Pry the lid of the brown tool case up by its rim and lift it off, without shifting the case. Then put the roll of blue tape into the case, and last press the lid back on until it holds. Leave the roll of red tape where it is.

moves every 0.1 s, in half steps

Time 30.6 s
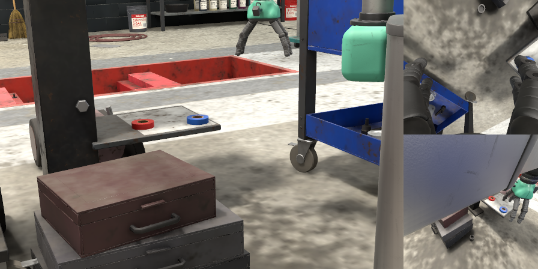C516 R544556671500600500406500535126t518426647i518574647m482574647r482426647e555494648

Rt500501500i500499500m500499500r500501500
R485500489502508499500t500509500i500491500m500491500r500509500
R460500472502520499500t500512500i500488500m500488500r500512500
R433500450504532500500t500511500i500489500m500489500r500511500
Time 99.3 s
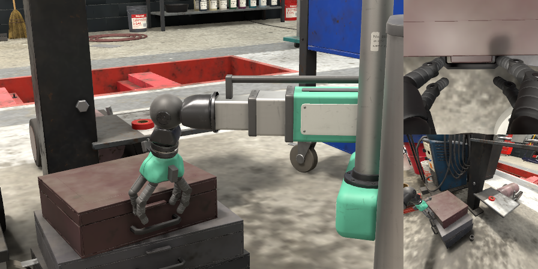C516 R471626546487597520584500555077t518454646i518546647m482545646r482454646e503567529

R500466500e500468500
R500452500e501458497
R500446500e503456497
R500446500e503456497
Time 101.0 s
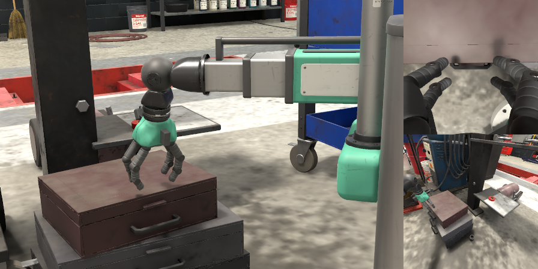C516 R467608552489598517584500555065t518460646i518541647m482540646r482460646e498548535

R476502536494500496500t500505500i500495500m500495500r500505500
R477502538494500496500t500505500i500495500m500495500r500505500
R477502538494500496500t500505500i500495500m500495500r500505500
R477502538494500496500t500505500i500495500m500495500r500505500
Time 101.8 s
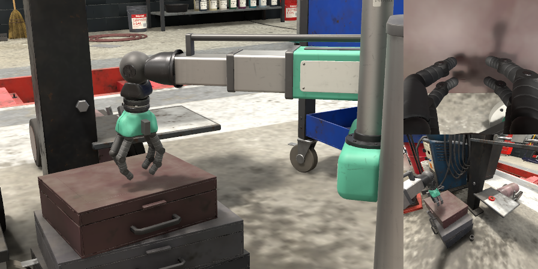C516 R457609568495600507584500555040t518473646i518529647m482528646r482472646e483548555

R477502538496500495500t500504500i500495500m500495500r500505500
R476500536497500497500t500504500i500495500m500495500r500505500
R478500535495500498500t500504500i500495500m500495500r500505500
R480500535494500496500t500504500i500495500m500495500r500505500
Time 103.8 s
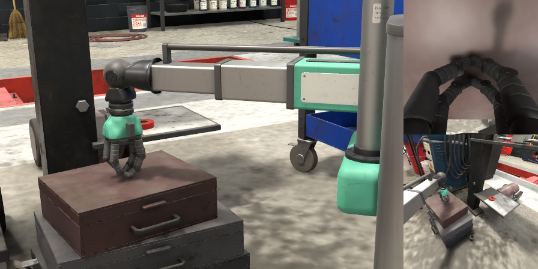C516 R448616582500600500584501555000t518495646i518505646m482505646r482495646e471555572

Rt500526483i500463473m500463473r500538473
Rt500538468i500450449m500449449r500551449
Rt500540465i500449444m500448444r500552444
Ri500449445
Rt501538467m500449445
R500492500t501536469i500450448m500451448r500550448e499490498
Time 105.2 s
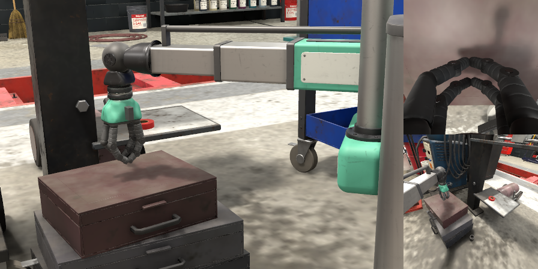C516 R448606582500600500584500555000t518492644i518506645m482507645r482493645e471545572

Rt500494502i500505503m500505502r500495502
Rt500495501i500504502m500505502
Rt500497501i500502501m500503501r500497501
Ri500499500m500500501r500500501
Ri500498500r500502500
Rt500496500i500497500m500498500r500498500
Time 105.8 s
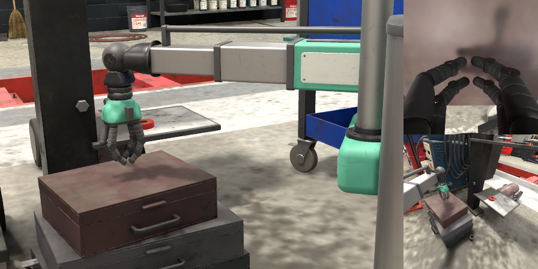C516 R448606582500600500584500555005t518487646i518508647m482510647r482490647e471545572

Rt500497501m500496500
Rt500504498i500492496m500492496r500508496
Rt500523488i500469478m500469479r500533479
Rt500536475i500455456m500455458r500548458
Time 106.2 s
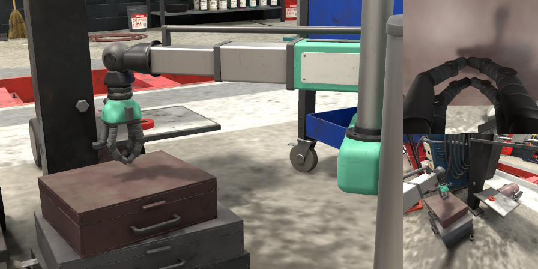C516 R448606582500600500584500555000t518490644i518500644m482504644r482494644e471545572

Rt500536472i500456452m500454452r500548452
Rt500530478i500462463m500460462r500542462
Rt500524484i500468473m500466471r500535472
Rt500517489i500475480m500473479r500528479
Rt500511494i500483488m500481487r500520487
Rt500505497i500492494m500489493r500511493
Rt500498500i500501500m500499499r500501499
Rt500493502i500507504m500505502r500495502
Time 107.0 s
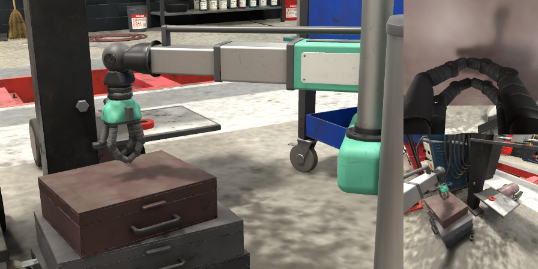C516 R448606582500600500584500555000t518489643i518501642m482506643r482494643e471545572

hold
Rt500505498i500494497m500493496r500507496
Rt500523487i500470478m500470479r500530479
R501500497503500503500t500516493i500479486m500478487r500521487
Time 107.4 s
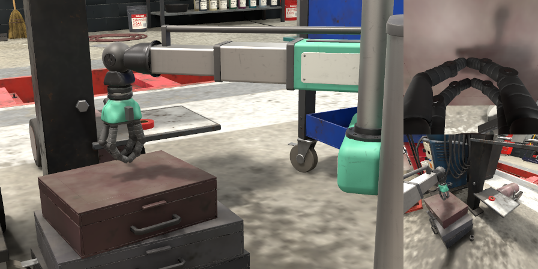C516 R448606582500600500584500555000t518489642i518500642m482505642r482495642e471545572

R502500495509500505500t500485504i500516505m500513504r500487504
R505498491517500508500t500455506i500554508m500550507r500450507
R509496490521500513500t500451503i500564505m500560504r500440504
R510492487522500515500t500464499i500547500m500545500r500455500
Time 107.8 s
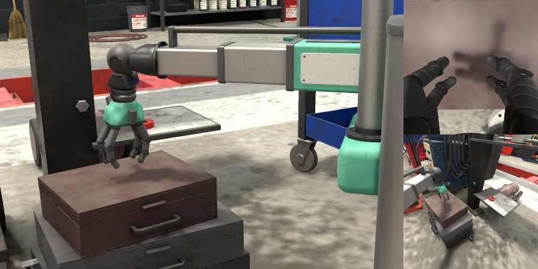C516 R449606580493599511584500555075t518451648i518542651m482544650r482456650e476545564

R507490486523500514500t500486498i500521496m500520497r500480497
R508488488523500514500i500506498m500505498r500495498
R508484488522500517500i500501499m500500499r500500499
R508482488522500517500t500501500
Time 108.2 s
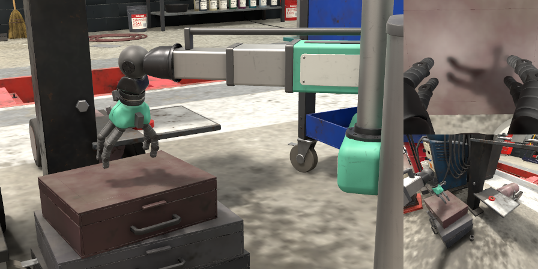C516 R450603578482594528583500555109t518437647i518563647m482563647r482437647e485545553

R508480488523500514500m500499500r500501500
R506478489523500514500i500499500
R505478491519500514500m500499500r500501500
R506480493515500511500
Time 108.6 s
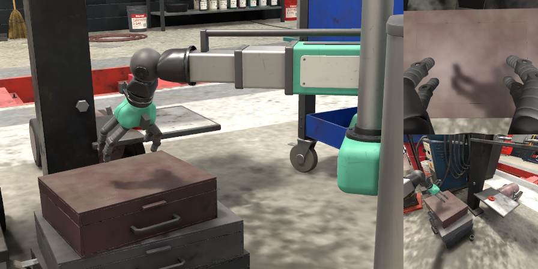C516 R451598576472586543583500555108t518438646i518562647m482562647r482438647e493545543

R504482494512500508500t500501500
R503488497509500505500m500499500r500501500
hold
hold
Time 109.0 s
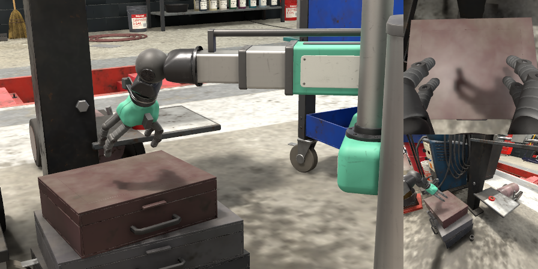C516 R452595575468582548584500555107t518439646i518562647m482561647r482439647e496545539

hold
hold
hold
hold
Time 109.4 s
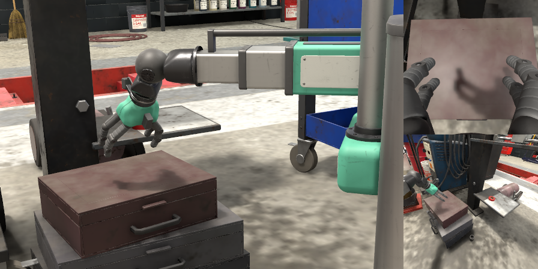C516 R452595575468582548584500555107t518439646i518562647m482561647r482439646e496545539

hold
hold
hold
hold
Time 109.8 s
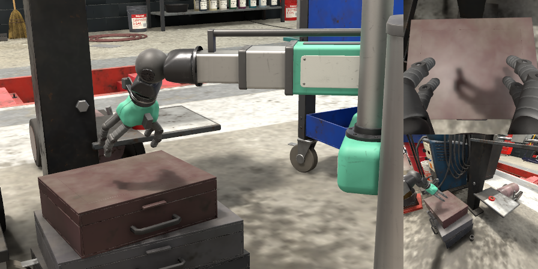C516 R452595575468582548584500555107t518439646i518562647m482561647r482439646e496545539

done
